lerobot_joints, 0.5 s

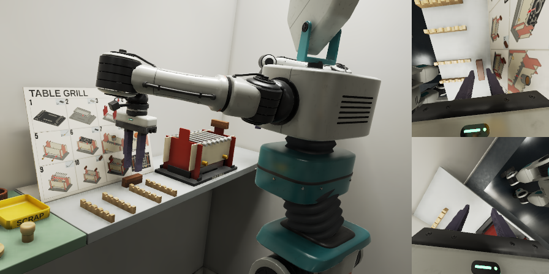R joints 114 51 -101 106 106 -94 8, 437 -239 183, 0 -1 -100, -71 70 -1, 66. L joints 101 64 -106 105 93 -83 -31, 440 333 64, 0 0 -100, 95 32 0, 36. Torso joints 390. Base. Camera -436 818 397, 73 -65 -21, -64 -76 12
{"right_j1.pos": 113.8, "right_j2.pos": 50.6, "right_j3.pos": -100.6, "right_j4.pos": 105.6, "right_j5.pos": 106.2, "right_j6.pos": -93.9, "right_j7.pos": 8.5, "right_grip.pos": 51, "left_j1.pos": 100.9, "left_j2.pos": 63.8, "left_j3.pos": -105.9, "left_j4.pos": 105.5, "left_j5.pos": 92.9, "left_j6.pos": -83.1, "left_j7.pos": -30.8, "left_grip.pos": 28, "t1.pos": 390.3, "forward.pos": 0.0, "left.pos": 0.0, "turn_left.pos": 0.0}

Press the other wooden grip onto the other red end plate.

{"right_j1.pos": 113.8, "right_j2.pos": 50.6, "right_j3.pos": -100.6, "right_j4.pos": 105.6, "right_j5.pos": 106.1, "right_j6.pos": -93.8, "right_j7.pos": 8.5, "right_grip.pos": 51, "left_j1.pos": 98.2, "left_j2.pos": 62.4, "left_j3.pos": -109.5, "left_j4.pos": 104.6, "left_j5.pos": 90.5, "left_j6.pos": -77.5, "left_j7.pos": -30.1, "left_grip.pos": 28, "t1.pos": 390.7, "forward.pos": -0.1, "left.pos": -0.1, "turn_left.pos": 0.0}
